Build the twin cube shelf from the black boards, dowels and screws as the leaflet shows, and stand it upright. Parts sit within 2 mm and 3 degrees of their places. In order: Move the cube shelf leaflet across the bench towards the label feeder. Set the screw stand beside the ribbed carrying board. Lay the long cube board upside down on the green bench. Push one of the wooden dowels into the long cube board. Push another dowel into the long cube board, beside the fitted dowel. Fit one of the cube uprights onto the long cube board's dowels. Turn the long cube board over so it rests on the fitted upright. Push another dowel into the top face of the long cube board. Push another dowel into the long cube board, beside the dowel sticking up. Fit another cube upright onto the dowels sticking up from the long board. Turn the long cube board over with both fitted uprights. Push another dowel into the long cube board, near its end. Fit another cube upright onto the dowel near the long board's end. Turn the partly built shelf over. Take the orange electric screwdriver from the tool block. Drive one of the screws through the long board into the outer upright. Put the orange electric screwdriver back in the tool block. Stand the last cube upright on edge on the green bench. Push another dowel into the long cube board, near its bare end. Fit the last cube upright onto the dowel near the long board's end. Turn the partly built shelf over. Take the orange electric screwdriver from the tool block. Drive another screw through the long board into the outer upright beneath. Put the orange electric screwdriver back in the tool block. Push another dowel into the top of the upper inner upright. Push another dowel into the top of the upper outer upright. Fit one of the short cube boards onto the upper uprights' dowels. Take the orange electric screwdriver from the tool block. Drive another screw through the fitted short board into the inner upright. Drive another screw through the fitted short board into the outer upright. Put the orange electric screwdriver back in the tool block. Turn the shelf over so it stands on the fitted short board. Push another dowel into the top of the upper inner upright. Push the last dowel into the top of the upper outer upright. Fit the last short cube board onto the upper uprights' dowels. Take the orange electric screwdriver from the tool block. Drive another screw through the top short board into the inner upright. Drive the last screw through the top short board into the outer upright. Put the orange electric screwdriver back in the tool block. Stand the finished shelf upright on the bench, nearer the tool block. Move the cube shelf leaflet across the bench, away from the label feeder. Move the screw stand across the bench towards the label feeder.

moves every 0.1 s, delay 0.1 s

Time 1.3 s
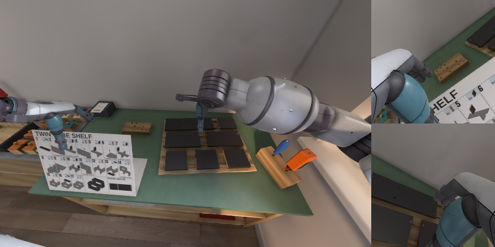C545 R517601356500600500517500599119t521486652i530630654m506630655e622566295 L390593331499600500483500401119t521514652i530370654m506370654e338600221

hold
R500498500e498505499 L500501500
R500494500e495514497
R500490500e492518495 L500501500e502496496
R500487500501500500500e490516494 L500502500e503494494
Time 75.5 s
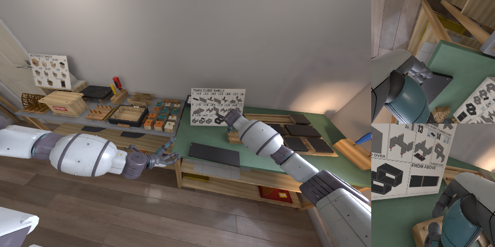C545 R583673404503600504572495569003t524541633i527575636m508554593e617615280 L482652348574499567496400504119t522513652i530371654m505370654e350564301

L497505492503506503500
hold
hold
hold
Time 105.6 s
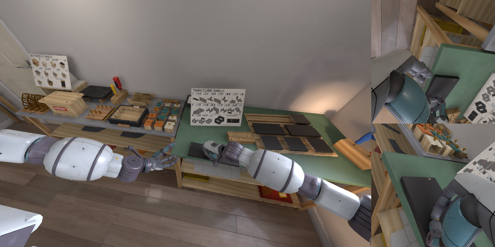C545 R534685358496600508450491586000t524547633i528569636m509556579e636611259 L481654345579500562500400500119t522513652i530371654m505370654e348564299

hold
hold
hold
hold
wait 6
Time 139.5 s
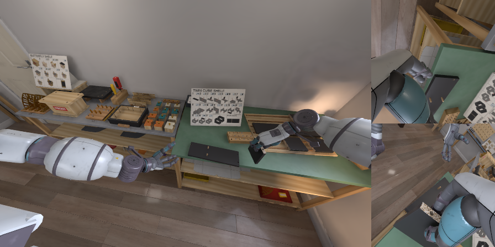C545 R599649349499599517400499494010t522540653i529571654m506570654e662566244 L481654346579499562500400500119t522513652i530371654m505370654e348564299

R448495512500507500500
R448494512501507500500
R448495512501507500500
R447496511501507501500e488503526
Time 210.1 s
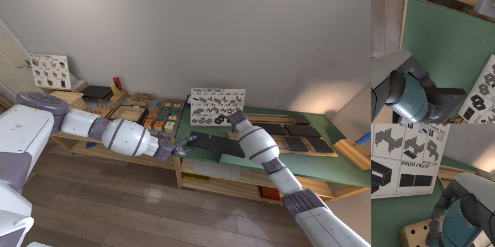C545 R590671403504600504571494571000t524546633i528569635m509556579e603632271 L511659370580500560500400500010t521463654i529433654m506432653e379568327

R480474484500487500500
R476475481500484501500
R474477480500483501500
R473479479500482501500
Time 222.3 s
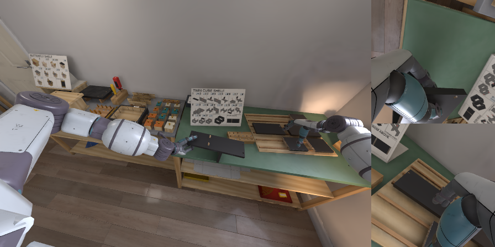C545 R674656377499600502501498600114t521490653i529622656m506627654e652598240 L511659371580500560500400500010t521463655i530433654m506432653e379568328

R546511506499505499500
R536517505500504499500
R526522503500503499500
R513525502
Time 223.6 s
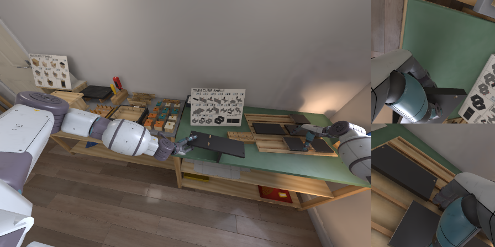C545 R691669379500600501507499600114t521490653i529622656m506627654e646601250 L511659371580500560500400500010t521463655i530433654m506432653e379568328

R502514501
R502516500
R501515500
R501514500
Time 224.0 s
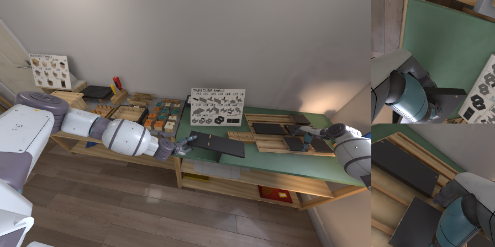C545 R692675379500600501508499600114t521490653i529622656m506627654e644603252 L511659371580500560500400500010t521463655i530433654m506432653e379568328

R500514500e498502503
R500511500e499501502
R500508500500500499500i500506498e499501501
R500504500
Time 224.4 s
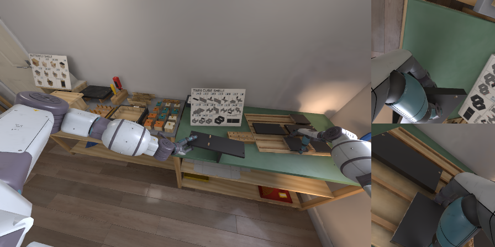C545 R692680379500600501508499600115t521489653i529622656m506627654e643604253 L511659370580500560500400500010t521463655i530433654m506432653e379568328

Ri501507498
hold
Ri501506498
Ri500500499
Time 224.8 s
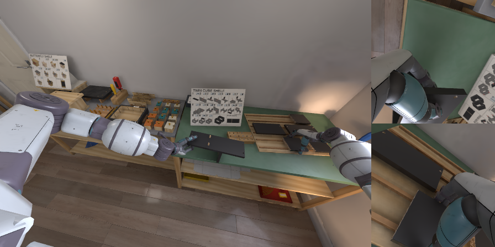C545 R692681379501600501508499600118t521489652i530628654m506627654e643604253 L511659371580500560500400500010t521463655i530433654m506432653e379568328

Ri500498500
Rt500503501i500499500m500498500
Rt500502501i500503499m500495500
Rm500495500
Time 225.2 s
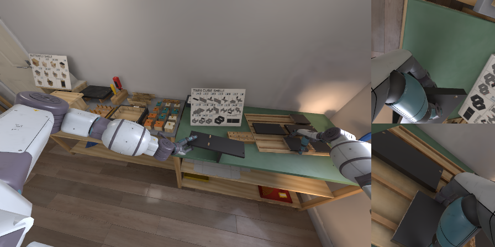C545 R692681379501600501508498600117t521488652i530624655m506626654e643604253 L511659371580500560500400500010t521463655i530433654m506432653e379568328

Rm500495500
Rm500495500
Rm500495500
Rt500508502i500499500m500498500
Rt500525504i499488503m500493500
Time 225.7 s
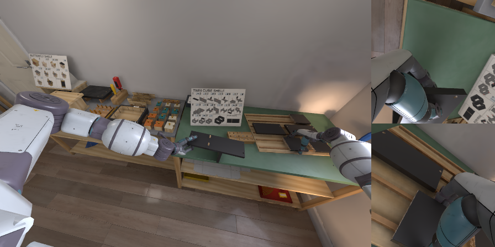C545 R692681379501600501508499600113t521489653i530625655m506620654e643604253 L511659371580500560500400500010t521463655i530433654m506432653e379568328

Rt501542504i499478504m500487500
Rt502548503i499475504m500484500
Rt502546502i499475503m500483500
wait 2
R500499501
R500495501
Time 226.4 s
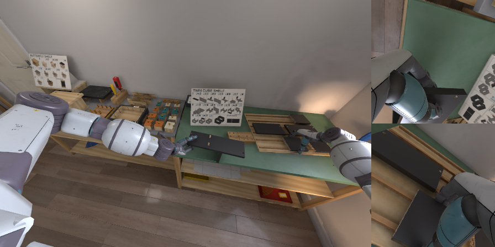C545 R692681379501600501508499600106t521494654i529621656m506620654e643604253 L511659371580500560500400500010t521463655i530433654m506432653e379568328

R500488501
R500481500
R499472499
R498466499500500499500
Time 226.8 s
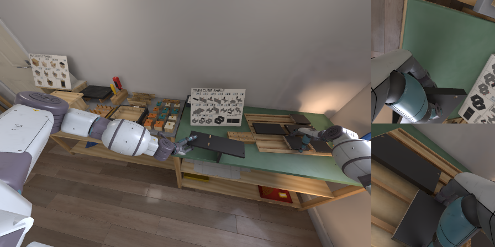C545 R692676379501600501508499600105t522495654i529621656m506620655e645602251 L511659370580500560500400500010t521463655i530433654m506432653e379568327

R494464498500500496500
R488470495499500493500
R481479492499499489500t500543501i500476503m500482499
R475486490499499486500
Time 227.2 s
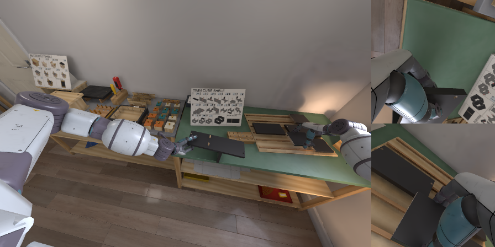C545 R689664378506600501508499600105t522495654i529621656m506620655e649599245 L511659371580500560500400500010t521463655i530433654m506432653e379568328

R471492488499498484500
R470495487499498483500
R471496487499498482500
R471498486499499482500
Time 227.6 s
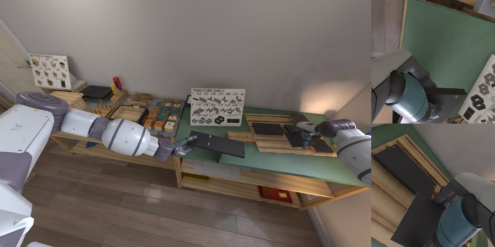C545 R680659374529596500506498600105t521495654i529621656m505620655e653597235 L511659371580500560500400500010t521463655i530433654m506432653e379568328

R472497486499499482500
R473497485499498482500
R475498485500498482500
R476499484500498482500
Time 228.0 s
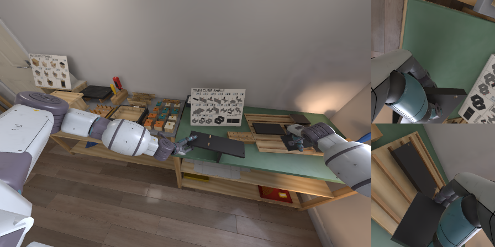C545 R669658368552585500503498600105t521495654i529621656m505620655e654599228 L511659371580500560500400500010t521463655i530433654m506432653e379568328

R477500483500498482500
R477499483500498482500e498505493
R477501483500498482500
R479501483500498482500
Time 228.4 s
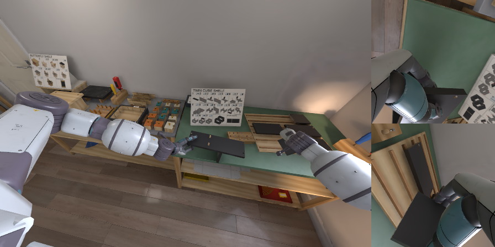C545 R660657361572570503500496600105t521495654i529621656m505620655e653601224 L511659371580500560500400500010t521463655i530433654m506432653e379568328

R479504483500497482500
R479503483501497481500t499542501i500476503
R478504483501497481500
R479505484500497482500
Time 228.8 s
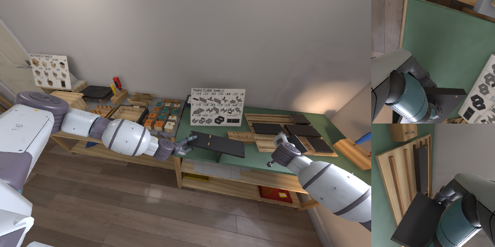C545 R652657354587549506495496600105t521495654i529621656m505620655e651605221 L511659371580500560500400500010t521463655i530433654m506432653e379568328

R479505484500497482500
R479506485501497482500
R479507484501497482500
R480507485501497482500
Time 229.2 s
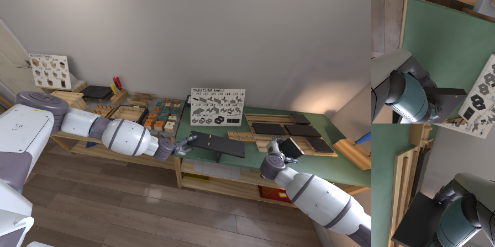C545 R644658348596526511489497599105t520495654i530621656m506620655e648611219 L511659371580500560500400500010t521463655i530433654m506432653e379568328

R482510487500498484500e491512501
R485516490500498487500
R491520494500499491500
R495525496500499495500
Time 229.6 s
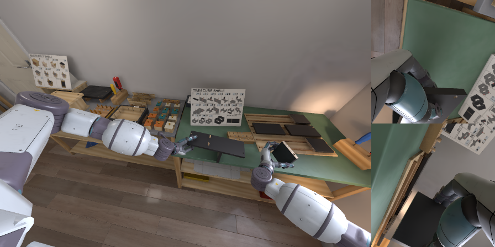C545 R637661343599504515485498599105t520495654i530621656m506620655e644616219 L511659371580500560500400500010t521463655i530433654m506432653e379568328

R498523498
R500518499500500499500
R500510500
R499505500
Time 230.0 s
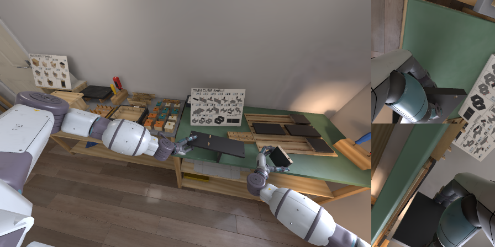C545 R635670342599499516484499599105t520495654i530621656m506620655e640621219 L511659371580500560500400500010t521463655i530433654m506432653e379568328

R500501500
hold
hold
hold
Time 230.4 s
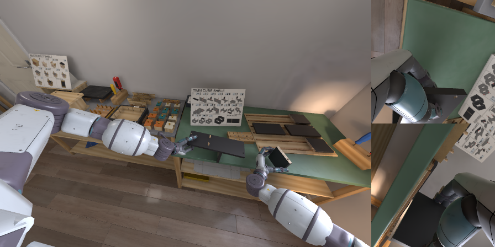C545 R635671342599499516484499599105t520495654i530621656m506620655e640621219 L511659371580500560500400500010t521463655i530433654m506432653e379568328

hold
R500501500
R500502499500499501500
R500504499
R500505499500499502500
R499507499499498502500
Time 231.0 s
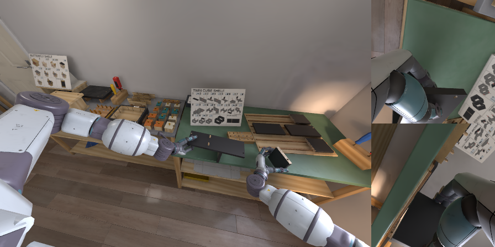C545 R635672342599500516484499599105t520495654i530621656m506620655e640621219 L511659371580500560500400500010t521463655i530433654m506432653e379568328

R500507499499498502500
R500506499500499502500
R500504499500499502500
Rt501541501m501481500
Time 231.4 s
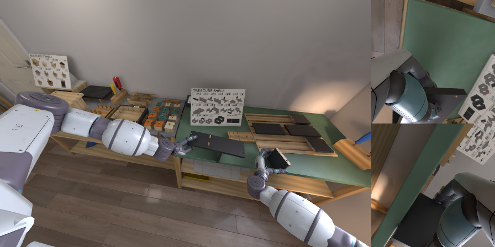C545 R635675341598503518482499598105t520495654i530621656m505620655e640621218 L511659371580500560500400500010t521463655i530433654m506432653e379568328

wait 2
Rt501521502i500488502m500490500
Rt500499500i500499500m499500500
R500501499i500501500
R500500499500500500500m500501500
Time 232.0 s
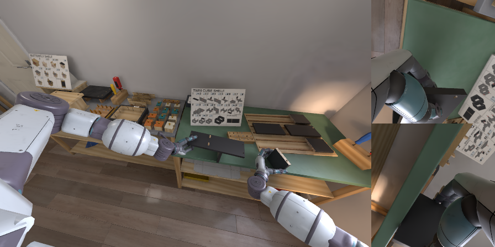C545 R635675341598504519481499598107t519495654i529621656m505621655e640621218 L511659371580500560500400500010t521463655i530433654m506432653e379568328

Rt501501500i500501500m501501500
Rm501501500
Rt501498499m501504500
Rt501497499m500505500
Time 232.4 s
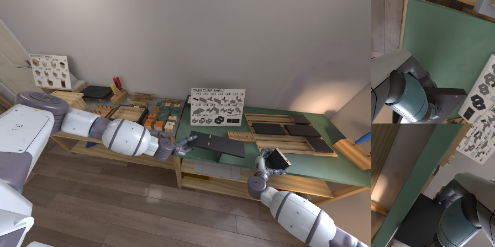C545 R635675341598504519481499598111t519493653i529624655m505623655e640621217 L511659371580500560500400500010t521463655i530433654m506432653e379568328

R500499500m500503500
R498499500t500499500
R494498499
R489497498e499502503
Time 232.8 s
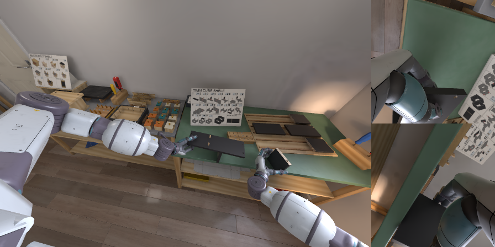C545 R635675341598504519481499598115t520490653i529624655m505627655e640621217 L511659371580500560500400500010t521463655i530433654m506432653e379568328

R484495498t501498500i500503499m500503500e498503504
R482495498t501497500i501505499
R485496498t502497499i501505498
R491497498i501504499
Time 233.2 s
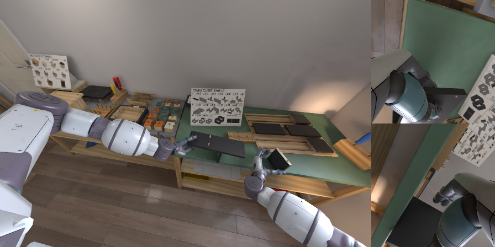C545 R629673340598504519481499598119t520488652i529625655m505629655e639622218 L511659370580500560500400500010t521463655i530433654m506432653e379568328

R496499499i500503499
Rm501501500
hold
hold
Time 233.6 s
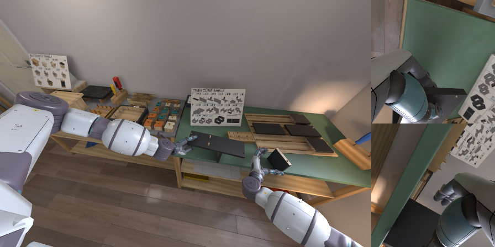C545 R627672340598504519481499598119t521487652i530630653m506630655e639623218 L511659370580500560500400500010t521463655i530433654m506432653e379568328

R498495501499499501500t500505501i500495501m500498499
R497489503497498502500t500508502i500491501m500495500
R495480505494495504500t500511502i500489501m500492500
R493473507491493506500t500511501i500490500m500490500
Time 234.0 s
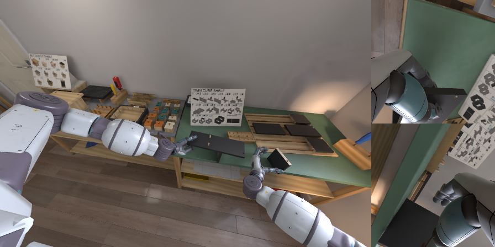C545 R625668341597507522478502597109t521494653i530621655m506626655e641620218 L511659370580500560500400500010t521463655i530433654m506432653e379568328

R491465509489491508500t500508500i500490500m500489500
R491461511488490509500i500490500m500489500e525464503
R491460511488489510500t500493499i500489500m500489500e525460505
R492462511488489510500t500487498i500489500m500489500e523461504
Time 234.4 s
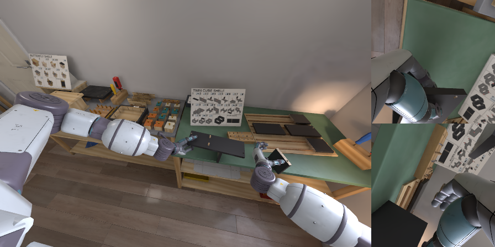C545 R621654345592523533463515592089t521501654i530608655m506612654e651606219 L511659371580500560500400500010t521463655i530433654m506432653e379568328

R493464510488489510500i500489500m500489500e520462504
R495465510488490510500i500489500m500489500e518462504
R497467510487490510500i500489500m500489500
R499470510487489510500i500495500m500489500
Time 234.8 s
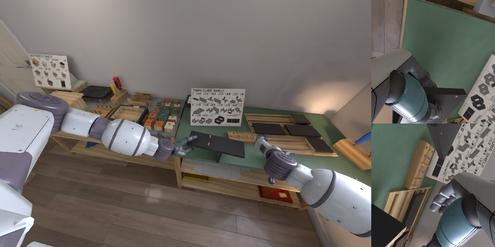C545 R618641350582540541448524582085t522490653i530594655m506598655e658591221 L511659371580500560500400500010t521463655i530433654m506432653e379568328

R501474510487489510500i500495500m500495500
R503475509488489510500m500495500
R505479508488489510500t500506501i500496499m500499499
R508483507488488510500t500520503i500489497m500495498
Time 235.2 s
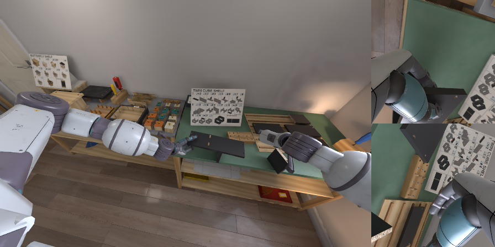C545 R618632353569557545432529567078t522491653i530589655m506591654e663578221 L511659371580500560500400500010t521463655i530433654m506432653e379568328

R511487507488488510500t500503500i500501500m500498500
R514491506488488510500t500501499i500503501m500499501
R517497504487489510500t500498498
R519502503487488510500t500506499
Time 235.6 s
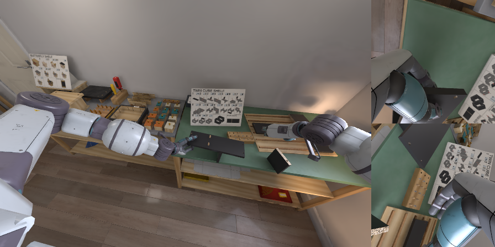C545 R621628355555571545420530552070t522498654i530588654m506589654e665571221 L511659371580500560500400500010t521463655i530433654m506432653e379568328

R521507501488488510500t500509500
R523510499489488510500t500511500
R524514496488488509500t500511500
R524516495488487509500t500512500
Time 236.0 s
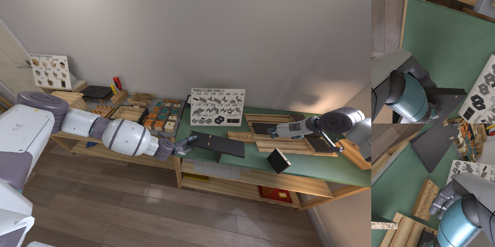C545 R630633355535585539408525530058t522511653i530589655m506589655e665568222 L511659371580500560500400500010t521463655i530433654m506432653e379568328

R522519492489487509500t500512500
R519520489490488509500t500512500
R515519486490488509500t500510499i500494499m500497499
R512517485490488509500t501523495i500484496m500492497
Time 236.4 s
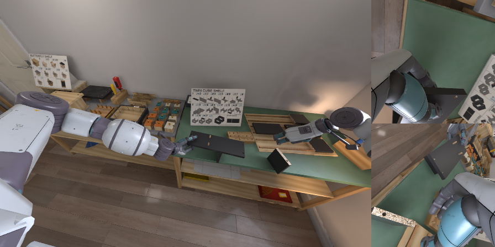C545 R636639351519593533402516511046t522523653i530589655m506589655e664571224 L511659371580500560500400500010t521463655i530433654m506432653e379568328

R508515483490488509500t499501500i500501500m500501500
R503514483490488508500t499497501
R501512484492489507500
R499513487493492506500
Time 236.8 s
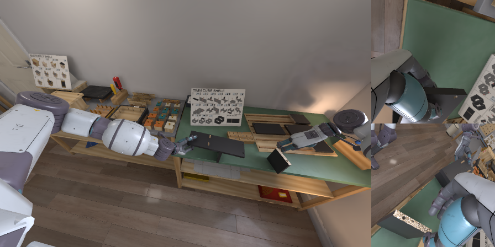C545 R638645344502597523400504492039t521528653i530587654m506589654e663575228 L511659371580500560500400500010t521463655i530433654m506432653e379568328

R500512491495495503500
R499511495497497501500e499502505
R499506498
R500503499
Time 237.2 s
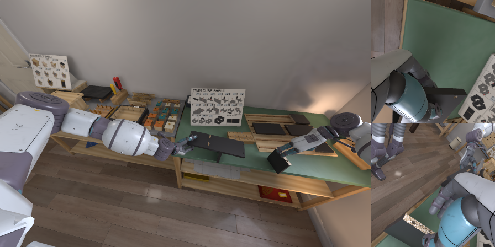C545 R637650340496598517401499485042t521527653i530589654m506590654e662577230 L511659371580500560500400500010t521463655i530433654m506432653e379568328

hold
R500501500
hold
hold
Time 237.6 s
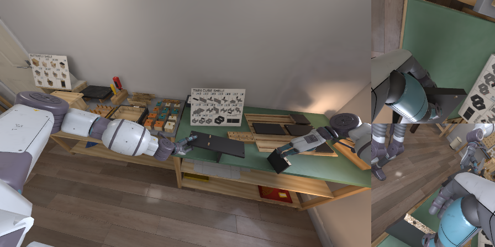C545 R637650340497598517401499485042t521527653i530589654m506590654e662577230 L511659371580500560500400500010t521463655i530433654m506432653e379568328

R500503500t500503500i500499500m500499500
R500507500500499501500t500506500i500496500m500495500
R500513500
R500519501500499500500i500496500m500495500
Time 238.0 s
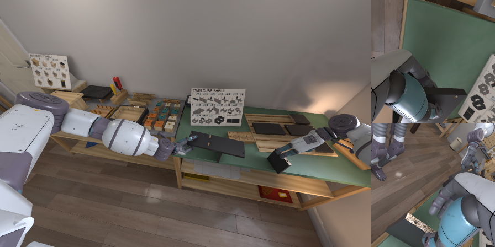C545 R637653340495598517401498485034t521531653i530586654m506586654e661579231 L511659371580500560500400500010t521463655i530433654m506432653e379568328

R500523500t501504499m500499500
R500525500501499500500t501515496i500491498m500496499
R500522500t500501500i500499500m500499500
R500517500t500507499i500495499m500497499
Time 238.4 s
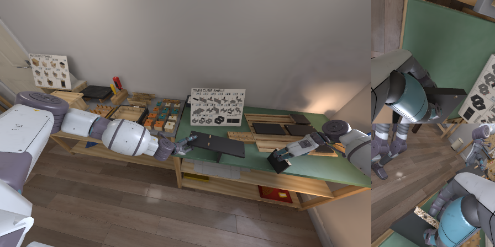C545 R637661340495598518401498483021t522540651i530580654m506583654e660582232 L511659371580500560500400500010t521463655i530433654m506432653e379568328

R500509500t499492502i500503501m500501501
R500505499
Ri500503501
hold
